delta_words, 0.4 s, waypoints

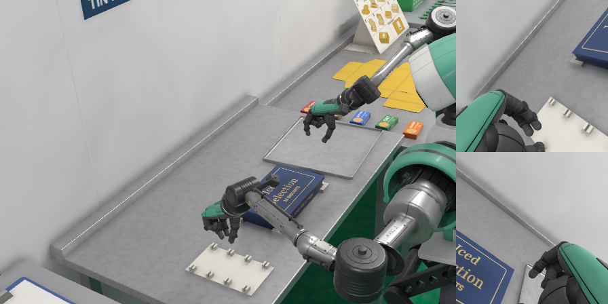R 201 898 1612, -18 98 11, -82 -21 53, 24, tips 15 20 124, 15 74 126, 7 44 74, -10 40 66, -21 39 60. L -69 959 1232, 0 100 1, 60 1 -80, 14, tips 15 -32 124, 23 -62 126, 7 -61 125, -10 -40 66, -21 -39 59. Base. Camera 1089, -4 50 86, 100 7 0

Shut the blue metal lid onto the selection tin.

done
